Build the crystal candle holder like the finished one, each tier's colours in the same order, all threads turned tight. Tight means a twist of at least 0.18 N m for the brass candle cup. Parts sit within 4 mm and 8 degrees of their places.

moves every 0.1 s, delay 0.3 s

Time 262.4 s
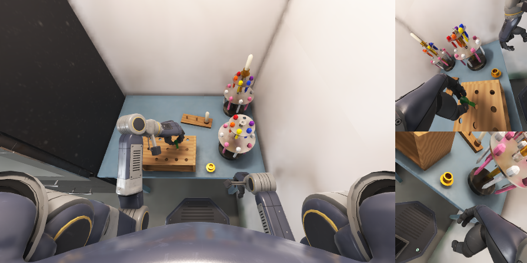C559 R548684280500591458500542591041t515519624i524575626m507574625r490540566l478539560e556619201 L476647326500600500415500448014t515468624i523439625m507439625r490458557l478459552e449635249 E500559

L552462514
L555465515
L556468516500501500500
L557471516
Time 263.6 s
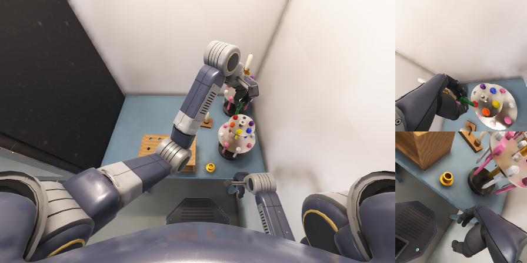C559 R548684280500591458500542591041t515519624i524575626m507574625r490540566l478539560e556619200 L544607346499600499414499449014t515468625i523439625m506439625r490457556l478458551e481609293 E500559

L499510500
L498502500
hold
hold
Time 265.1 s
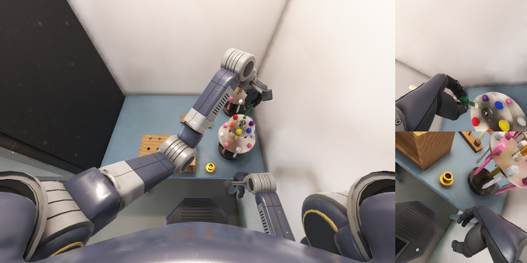C559 R548684280500591458500542591041t515519624i524575626m507574625r490540566l478539560e556619200 L553614349500600500414500449014t515468625i523439625m506439625r490457556l478458551e485606293 E500559

L498515498
L499519499500500500500
L499526499
L499530499
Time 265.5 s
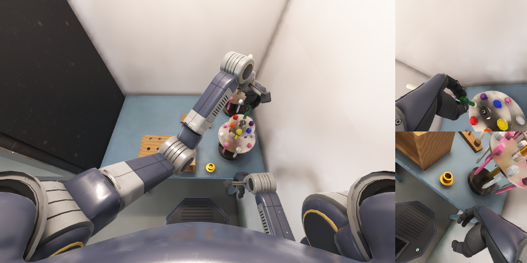C559 R548684280500591458500542591041t515519624i524575626m507574625r490540566l478539560e556619200 L553617349499600499414499449014t515468625i523439625m506439625r490457556l478458551e484607292 E500559

L499525499
L499515499
L499506499
hold
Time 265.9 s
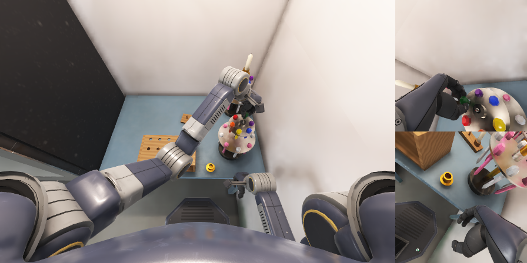C559 R548684280500591458500542591041t515519624i524575626m507574625r490540566l478539560e556619200 L553628348499600499414499449014t515468625i523439625m506439625r490457556l478458551e482611289 E500559

hold
Lt500491497i500504499m500504498
L499499499500501500500t500497499i500501499m500502499
L499499499500502500500t500501500i500499500m500499500
Lt500502500i499498500m500498500
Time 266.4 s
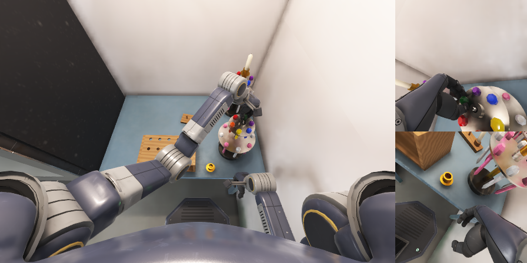C559 R548684280500591458500542591041t515519624i524575626m507574625r490540566l478539560e556619200 L553631349499600499414499449014t515468625i523439625m506439625r490457556l478458551e481613288 E500559

L499499499500501500500t500503500i500497500m500497500
L499498499t500504500i500496500m500496500
L499491499500501499500t500504500i500496500m500496500r500502504l501502503
L497483499r500501504l501503505
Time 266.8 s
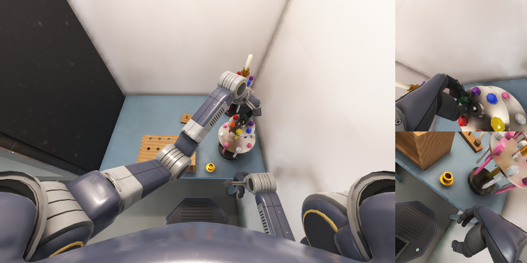C559 R548684280500591458500542591041t515519624i524575626m507574625r490540566l478539560e556619200 L553631349499600499413499451017t515470625i524438625m506437626r490457556l478458551e481613288 E500559

L487483502500502500500t500501500r500502507l500501503
L474489506499503500500l500501505
L457499508498505500500r500500504
L443508507497508499500r500500502l501501504e478512499
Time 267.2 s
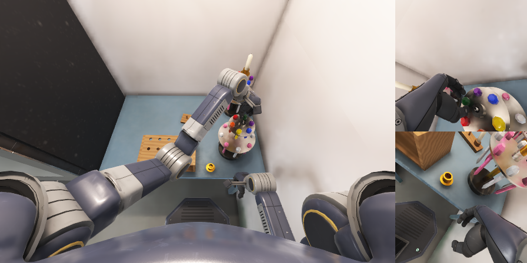C559 R548684280500591458500542591041t515519624i524575626m507574625r490540566l478539560e556619200 L552628349500600499412499452026t515474625i523433625m506433625r490459559l478460554e481612289 E500559

L438516504496510499500r500500502
L440523499496512499500
L446531492495513500500r500500501
L452537484495514500500
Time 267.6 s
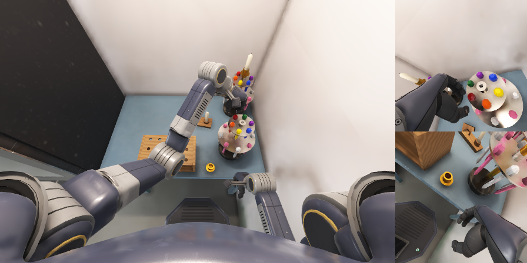C559 R548684279500591458500542591041t515519624i524575626m507574625r490540566l478539560e556619200 L535627352500600496409499459027t515474625i523433625m506433625r490459564l478461559e474615290 E500559

L464543476495515499500
L476547469495515499500
L490548463495514499500
L502547459495513499500
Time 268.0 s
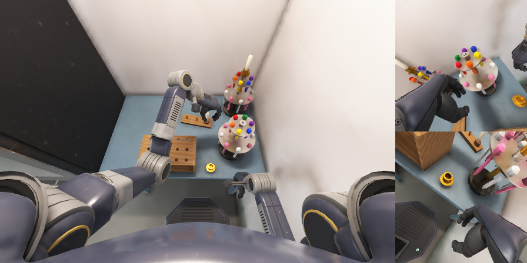C559 R548684279500591458500542591041t515519624i524575626m507574625r490540566l478539560e556619200 L512640348500599490403498478027t515474625i523433625m506433625r490460566l479461560e463622286 E500559

L513546458495513500500
L519543459496512500500
L522538461497509499500
L522532465497507499500
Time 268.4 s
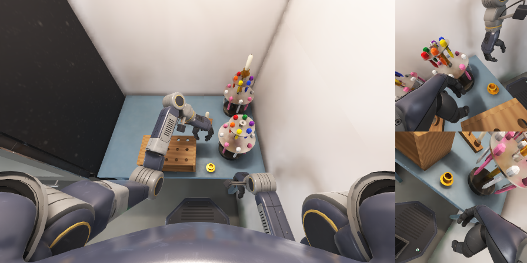C559 R548684279500591458500542591041t515519624i524575626m507574625r490540566l478539560e556619200 L506661333499598482400499499027t515474625i523433625m506433625r490460566l479461560e458629275 E500559

L517525474498505500500
L511517482
L505509491
L501502497500500499500
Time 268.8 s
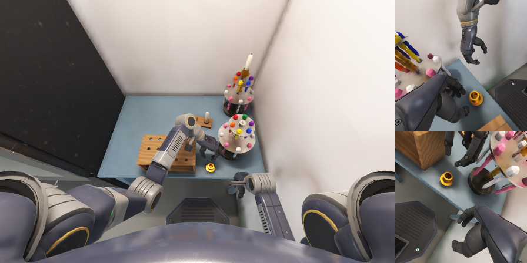C559 R548684280500591458500542591041t515519624i524575626m507574625r490540566l478539560e556619201 L515678316496597477401500514027t515474625i523433625m506433625r490460566l479461560e457631268 E500559

L500499499
L500499499500500500500
hold
hold
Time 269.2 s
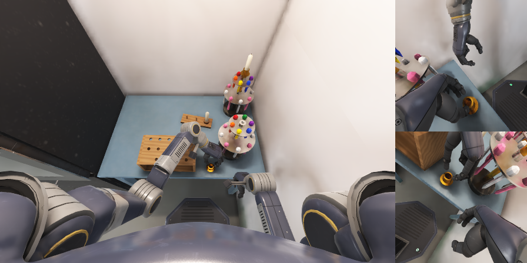C559 R548684280500591458500542591041t515519624i524575626m507574625r490540566l478539560e556619201 L518683312496597476401500516027t515474625i523433625m506433625r490460566l479461560e457632266 E500559

hold
hold
hold
L500500500
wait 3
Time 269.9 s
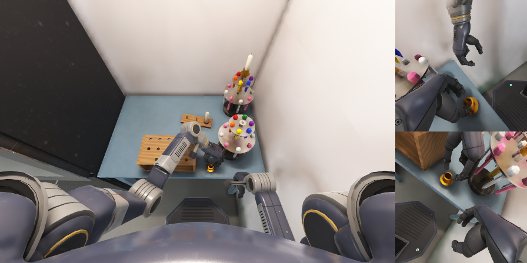C559 R548684280500591458500542591041t515519624i524575626m507574625r490540566l478539560e556619201 L518683312496597476401500516027t515474625i523433625m506433625r490460566l479461560e457632266 E500559

Lt500506500i500494500m500494500
hold
Li500495500
hold
hold
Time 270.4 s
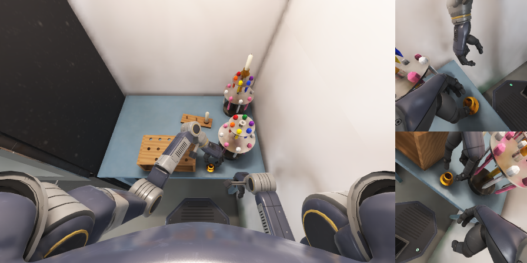C559 R548684280500591458500542591041t515519624i524575626m507574625r490540566l478539560e556619201 L519683312496597476401500516033t515477625i523430625m506429625r490460566l479461560e457632266 E500559

hold
L499503498
L498511496
L497516495
L498514496
L499509497
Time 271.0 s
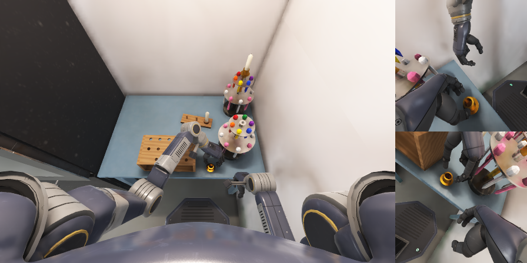C559 R548684280500591458500542591041t515519624i524575626m507574625r490540566l478539560e556619201 L518684312496597476401500516038t515480625i523427625m506427625r490460566l479461560e457632266 E500559

hold
hold
hold
Lt500493500i500505500m500505500
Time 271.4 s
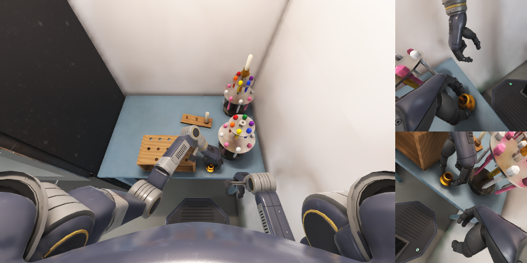C559 R548684280500591458500542591041t515519624i524575626m507574625r490540566l478539560e556619201 L518690311496597476401500516039t515480625i523427625m506427625r490460566l479461560e457632265 E500559

hold
Lt500493500i500505500m500505500
Lt500500499i500505500m500506500
Li501500500
Lt500496499i500501499m500501499
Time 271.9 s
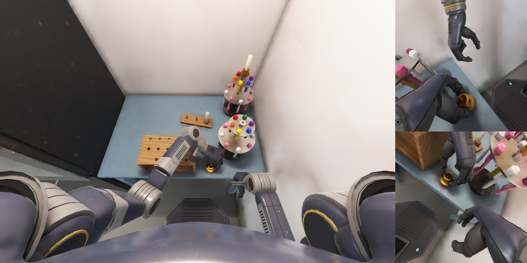C559 R548684280500591458500542591041t515519624i524575626m507574625r490540566l478539560e556619201 L518690311496597476401500516030t515475625i523430625m506431626r490460566l479461560e457632265 E500559

Lt501488498i499503499m500501499r500500499l500499499
Lt501485497i499505499m500503498r500500497l501500497
L498494500t501490498i499504499l501500497
L496484503t501490498i499506499m500505498r500500497l501499497
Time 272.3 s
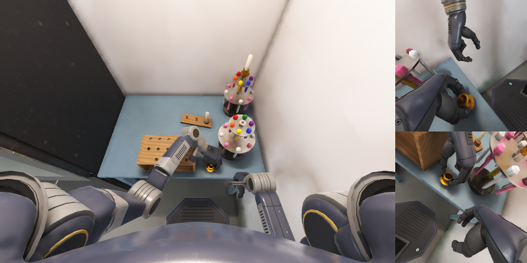C559 R548684280500591458500542591041t515519624i524575626m507574625r490540566l478539560e556619201 L518690311496597476401500516028t515476624i524432625m506434626r490460566l479461560e457632265 E500559

L492472510500498500500r500500497l501499497
L487459520500496500500
L483451527500495500500t501488497m499506498r500500497l500500498
L483448532500495500500t501487497i499507498l500500498
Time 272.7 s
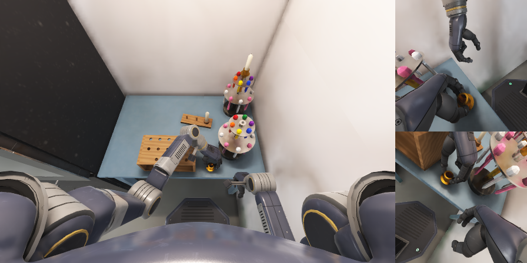C559 R548684280500591458500542591041t515519624i524575626m507574625r490540566l478539560e556619201 L517687311496597476401500517025t515473624i523432625m507433625r490460563l479461556e457632265 E500559

L486448534500494500500t501486496r500499497l500500498
L490447536500492500500m500506498l500499498
L493448537499492500500
L497449538499492500500r500499499e512478536
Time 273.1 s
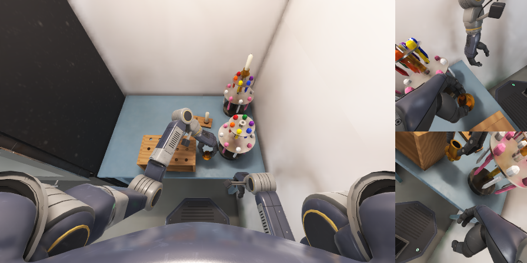C559 R548684280500591458500542591041t515519624i524575626m507574625r490540566l478539560e556619201 L511667323498597476400500509025t515473624i523432625m506434625r490460559l479460553e457630271 E500559

L502449538500491500500
L508449538500490501500
L514450536500490501500r499499499l500499499
L522451532501491500500
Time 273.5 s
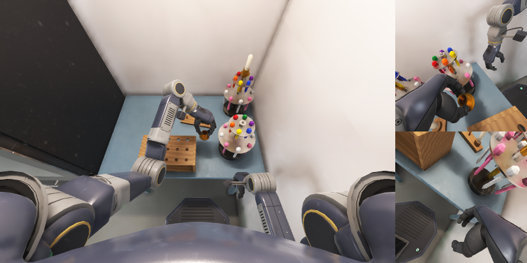C559 R548684280500591458500542591041t515519624i524575626m507574625r490540566l478539560e556619200 L508645339501597476400501497024t515472624i523432625m505434625r490459557l478459552e461622286 E500559

L532455524501491500500
L543460512500492500500
L551469496501492500500
L554479479501492499500
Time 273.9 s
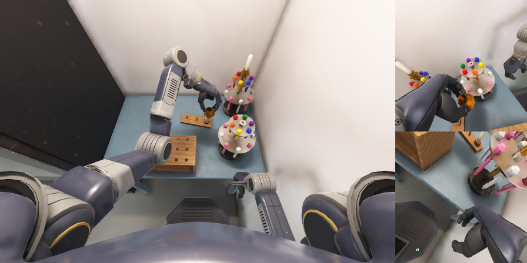C559 R548684279500591458500542591041t515519624i524575626m507574625r490540566l478539560e556619200 L514623355504597476401500483024t515472624i523432625m505434625r490458556l478458551e467608301 E500559

L551488468501494499500
L544495464500495500500
L533501468500496500500
L521504477500498499500
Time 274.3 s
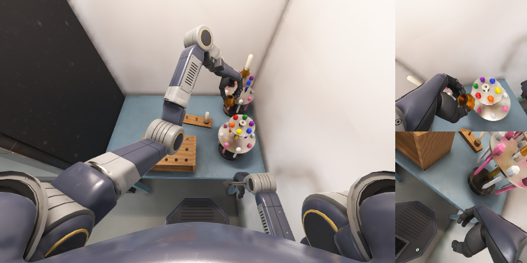C559 R548684279500591458500542591041t515519624i524575626m507574625r490540566l478539560e556619200 L535609355507597477404500471024t515472624i523432625m505434625r490458556l478458551e477599303 E500559

L510503487t500487497i499508498r500499500
L503501494
hold
hold
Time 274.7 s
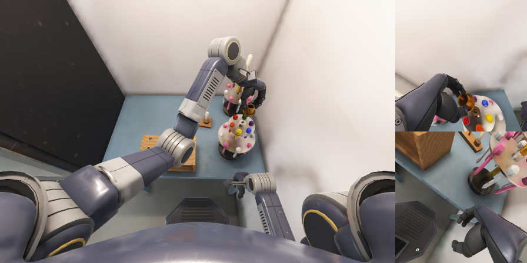C559 R548684280500591458500542591041t515519624i524575626m507574625r490540566l478539560e556619201 L551609342508597478406500465024t515472624i523432625m505434625r490458556l478458551e483603296 E500559

hold
hold
hold
L498499499
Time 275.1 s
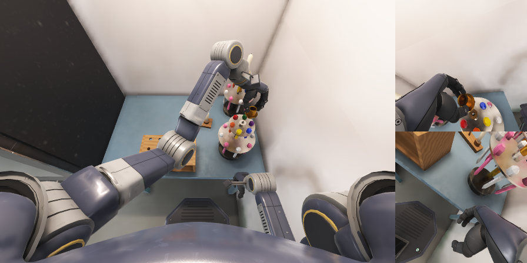C559 R548684279500591458500542591041t515519624i524575626m507574625r490540566l478539560e556619200 L552610341508597477406500465024t514472624i524433625m506434625r490457556l478458551e484604295 E500559

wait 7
L498500498
L497502498502500501500
L496503497
L496504497502500501500
L496504498503500501500
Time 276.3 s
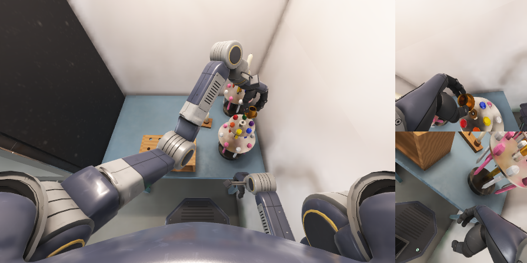C559 R548684279500591458500542591041t515519624i524575626m507574625r490540566l478539560e556619200 L552610341508597478406500465024t514472624i524433625m506434625r490457556l478458551e484604295 E500559

L497503498503500501500
L496504498502500501500
L496504498502500501500
L496504498503500501500
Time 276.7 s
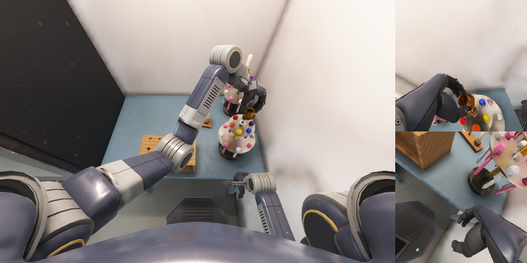C559 R548684279500591458500542591041t515519624i524575626m507574625r490540566l478539560e556619200 L551612340507598482406500465024t514472624i524433625m506434625r490457556l478458551e483606294 E500559

L497504498
L497504498502500501500
L496503498502500501500
L497504498502500500500
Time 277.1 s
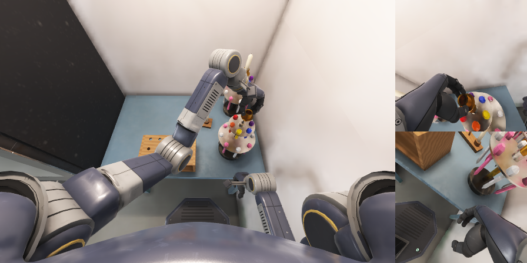C559 R548684279500591458500542591041t515519624i524575626m507574625r490540566l478539560e556619200 L549614340505599485406499465024t514472624i524433625m506434625r490457556l478458551e482608293 E500559

L498505498
L499505498
L499504499
L499504499
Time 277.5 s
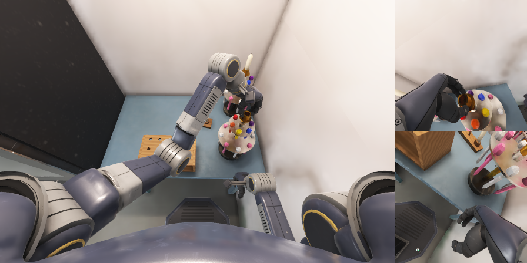C559 R548684279500591458500542591041t515519624i524575626m507574625r490540566l478539560e556619200 L548617340504599488406500465024t514472624i524433625m506434625r490457556l478458551e481610292 E500559

L499504499
L499499499
hold
L500499500
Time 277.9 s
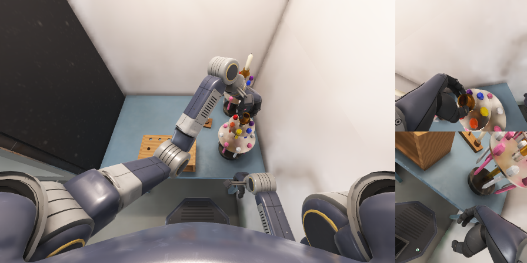C559 R548684280500591458500542591041t515519624i524575626m507574625r490540566l478539560e556619201 L548619340504599488406500465024t514473624i524434625m506434625r490457556l478458551e480611291 E500559

hold
hold
hold
hold
L500500499
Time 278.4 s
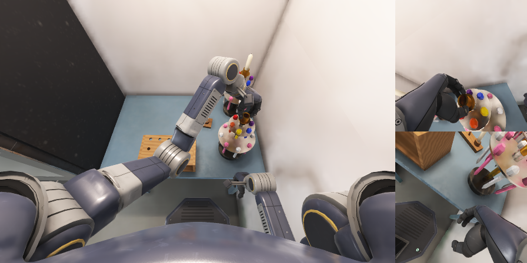C559 R548684280500591458500542591041t515519624i524575626m507574625r490540566l478539560e556619201 L548618340504599488406500465024t514473624i524434625m506434625r490457556l478458551e480611291 E500559

L500501499
hold
hold
L500502500t502486496m501504499
L499502499
L499502498
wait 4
L499500498
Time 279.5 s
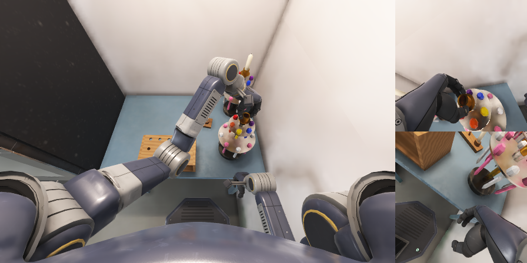C559 R548684280500591458500542591041t515519624i524575626m507574625r490540566l478539560e556619201 L548619340505599488406500465025t514473624i524434625m506434625r490457556l478458551e480611291 E500559

hold
L500500499
L501499499
L500499498
L500498498
L501497498
L501499498
L500500498
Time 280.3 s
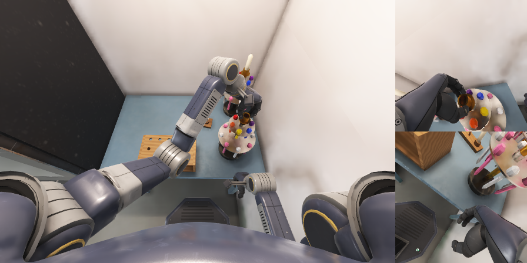C559 R548684280500591458500542591041t515519624i524575626m507574625r490540566l478539560e556619200 L549618340504599488406500465025t514473624i524434625m506434625r490457556l478458551e480611291 E500559

L499501498
hold
L500502498
hold
L499501497
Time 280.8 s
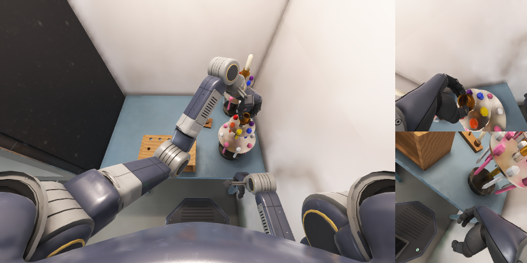C559 R548684279500591458500542591041t515519624i524575626m507574625r490540566l478539560e556619200 L549619340505599488406500465025t514473624i524434625m506434625r490457556l478458551e480611291 E500559

L499500498
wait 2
L499501498
L499502499
Lt503486497
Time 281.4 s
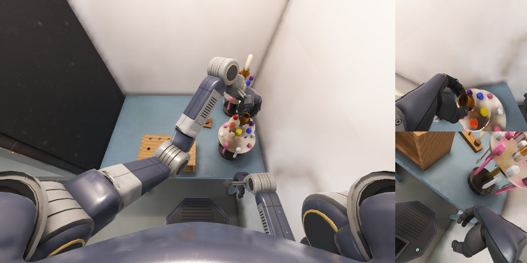C559 R548684279500591458500542591041t515519624i524575626m507574625r490540566l478539560e556619200 L548619339504599488406500465025t514473624i524434625m506434625r490457556l478458551e480611291 E500559

L498501498
L498500499
hold
L499501499
hold
L499502499
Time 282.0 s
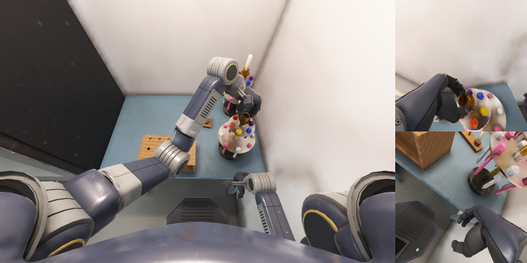C559 R548684279500591458500542591041t515519624i524575626m507574625r490540566l478539560e556619200 L548619340505599488406500465025t515473624i524433625m507433625r490457556l478458551e480611291 E500559

hold
L499500501
hold
L499499500
L500498501
L500499501
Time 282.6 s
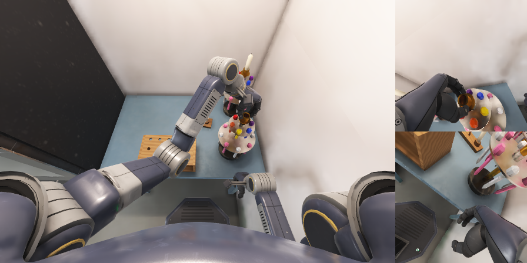C559 R548684280500591458500542591041t515519624i524575626m507574625r490540566l478539560e556619201 L548619340504599487406500465025t515473624i524433625m507434625r490457556l478458551e480611291 E500559

L501498501
L501497500
L500498499
L500499499
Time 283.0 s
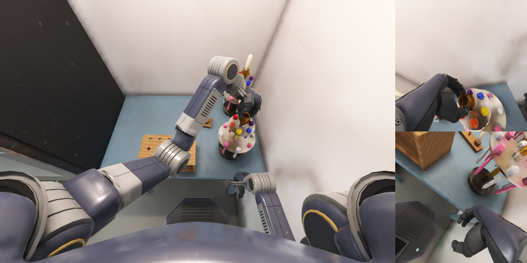C559 R548684280500591458500542591041t515519624i524575626m507574625r490540566l478539560e556619201 L548618340504599487406500465025t516473625i524433625m507434625r490457556l478458551e480611292 E500559

L500500499
L500501499
L500502499
L501502500
L502501499
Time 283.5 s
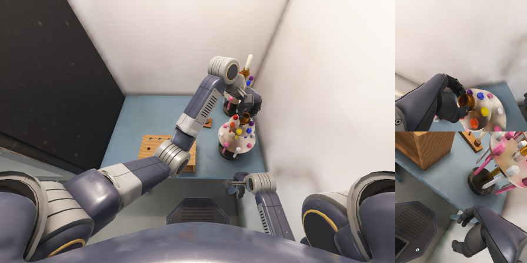C559 R548684280500591458500542591041t515519624i524575626m507574625r490540566l478539560e556619201 L548619340504599487406500465025t516473625i524434625m507434625r490457556l478458551e480611291 E500559

L502499498
L500499498
L500500499
L500501499t501485496
hold
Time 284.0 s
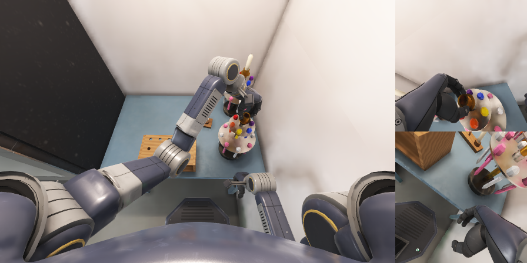C559 R548684280500591458500542591041t515519624i524575626m507574625r490540566l478539560e556619201 L549619340504599488406500465025t515474625i524434625m507435625r490457556l478458551e480611291 E500559

L500502498
L501501498
L501500498
L500500498
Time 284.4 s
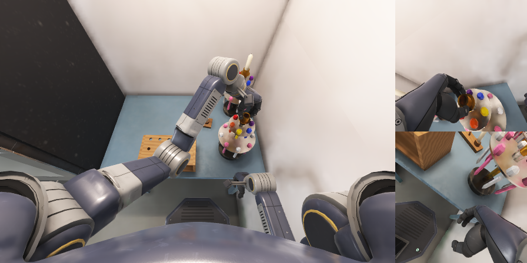C559 R548684280500591458500542591041t515519624i524575626m507574625r490540566l478539560e556619201 L549619340504599488406500465024t515473625i524434625m507434625r490457556l478458551e480611291 E500559

hold
L499501498
hold
L500502498
L500501497
L500500496
L500500497
L499501498
hold
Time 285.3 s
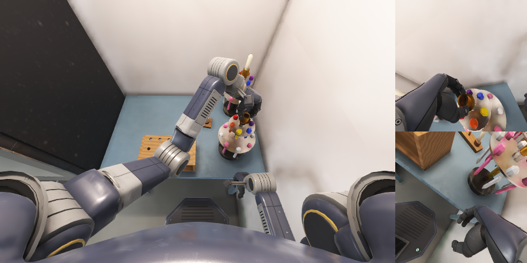C559 R548684280500591458500542591041t515519624i524575626m507574625r490540566l478539560e556619200 L549619340505599488406500465025t515473624i524434625m507434625r490457556l478458551e480611291 E500559

L499502498
hold
hold
L499501496
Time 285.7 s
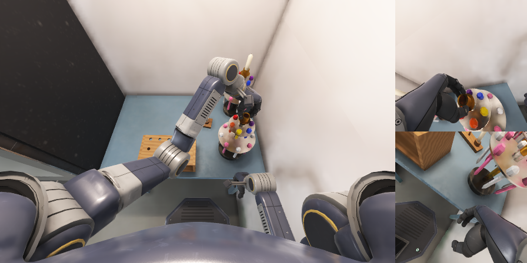C559 R548684279500591458500542591041t515519624i524575626m507574625r490540566l478539560e556619200 L548619340505599488406500465024t514473624i524433625m506434625r490457556l478458551e480611291 E500559

hold
L498500496
L498499497
hold
L499500498
L499501498
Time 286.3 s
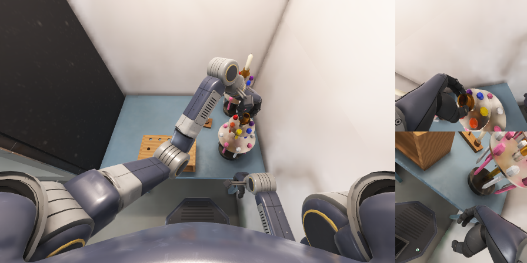C559 R548684279500591458500542591041t515519624i524575626m507574625r490540566l478539560e556619200 L548618339505599488406500465025t514472624i524433625m506433625r490457556l478458551e479612290 E500559

L499501498
L499502498
L499502497
L498501497
L498500498
L498500499t502488497m499506498
L498501499
hold
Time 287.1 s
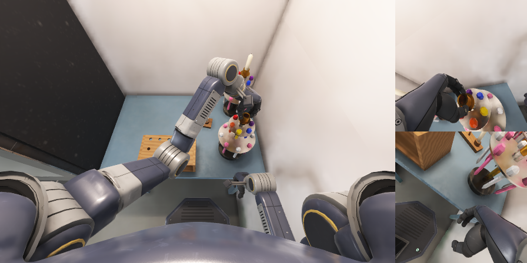C559 R548684279500591458500542591041t515519624i524575626m507574625r490540566l478539560e556619200 L548619339505599488406500465024t514472624i524433625m506433625r490457556l478458551e479612291 E500559

L498502499
hold
L497501500
L496500501
